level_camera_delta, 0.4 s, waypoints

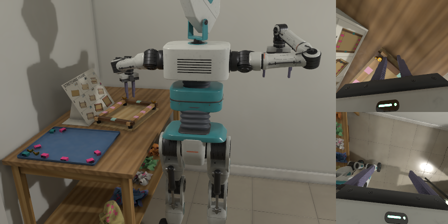R 612 546 1873, 0 100 0, 98 0 -20, 128. L -290 786 2264, -1 100 0, 87 1 49, 37. Base. Camera 1623, -1 38 93, 100 3 0

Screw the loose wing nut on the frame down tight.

R500500500 L486500476500481499500 B500500500
